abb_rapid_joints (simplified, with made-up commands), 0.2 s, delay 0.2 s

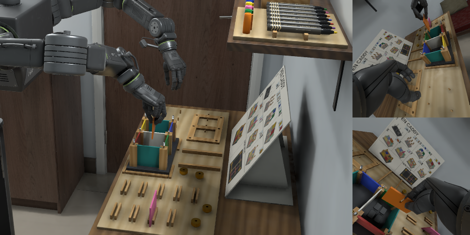R joints 107 32 -117 121 51 -70 101, 498 -73 176, 4 0 -100, 100 -1 4, 0, tips 12 32 104, 20 44 106, 5 46 105, -8 35 48, -18 34 43. L joints 100 67 -112 108 98 -40 -14, 503 236 161, 0 0 -100, -63 77 0, 32, tips 13 -17 104, 20 -61 105, 5 -62 106, -9 -34 55, -18 -32 50. Torso joints 783. Base. Camera 726 -1442 868, -11 89 -44, 99 14 4
T_ROB_R: MoveAbsJ [106.6,32.4,-117.0,120.8,50.8,-69.7,101.1], v10, fine, tool0;
T_ROB_R: g_MoveTo 0.1;
T_ROB_R: Set_thumb [12.1,32.0,104.4];
T_ROB_R: Set_index [20.1,43.7,105.9];
T_ROB_R: Set_middle [4.6,45.6,104.8];
T_ROB_R: Set_ring [-8.3,34.5,48.3];
T_ROB_R: Set_little [-18.1,34.1,43.4];
T_ROB_L: MoveAbsJ [100.0,66.6,-112.3,108.4,98.4,-40.0,-14.4], v10, fine, tool0;
T_ROB_L: g_MoveTo 32.2;
T_ROB_L: Set_thumb [12.6,-16.7,104.3];
T_ROB_L: Set_index [20.0,-61.4,105.1];
T_ROB_L: Set_middle [5.4,-61.6,105.7];
T_ROB_L: Set_ring [-8.7,-33.9,55.5];
T_ROB_L: Set_little [-18.3,-32.4,49.7];
Set_torso [783.1];
Set_base [0.0,0.0,0.0];

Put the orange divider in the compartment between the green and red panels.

T_ROB_R: MoveAbsJ [105.3,29.9,-116.2,121.5,50.3,-71.6,103.8], v50, fine, tool0;
T_ROB_R: g_MoveTo 0.0;
T_ROB_R: Set_thumb [13.1,40.2,102.3];
T_ROB_R: Set_index [18.2,38.4,103.7];
T_ROB_R: Set_middle [4.5,42.3,103.3];
T_ROB_R: Set_ring [-8.4,34.4,48.5];
T_ROB_R: Set_little [-18.1,34.9,42.7];
T_ROB_L: MoveAbsJ [100.0,66.7,-112.3,108.5,98.4,-40.0,-14.5], v10, fine, tool0;
T_ROB_L: Set_thumb [12.3,-16.2,104.3];
T_ROB_L: Set_index [20.0,-60.6,105.1];
T_ROB_L: Set_middle [5.4,-61.7,105.7];
T_ROB_L: Set_ring [-8.8,-33.6,54.8];
T_ROB_L: Set_little [-18.0,-32.8,49.4];
Set_base [-0.2,-0.2,0.0];
